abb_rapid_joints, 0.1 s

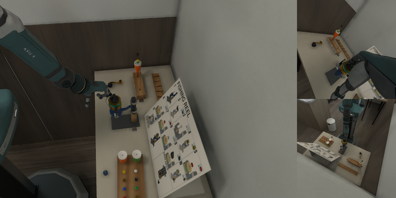R joints -25 21 137 -15 0, 450 200 200, 0 0 -100, 91 42 0, 71, tips 16 -12 123, 15 103 125, 7 44 74. Torso joints 737. Base. Camera 556 -442 973, 11 63 -77, 99 -12 4
MoveAbsJ [-25.2,21.5,136.5,-14.8,0.1], vmax, fine, tool0;
g_MoveTo 70.7;
Set_thumb [15.5,-12.2,123.0];
Set_index [15.4,103.1,124.6];
Set_middle [6.6,43.9,74.0];
Set_torso [737.0];
Set_base [0.0,0.0,0.0];

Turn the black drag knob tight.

MoveAbsJ [-24.6,22.7,134.5,-14.0,0.0], vmax, fine, tool0;
g_MoveTo 76.3;
Set_thumb [15.0,-12.4,123.1];
Set_index [13.4,119.1,116.6];
Set_middle [6.5,43.2,73.7];
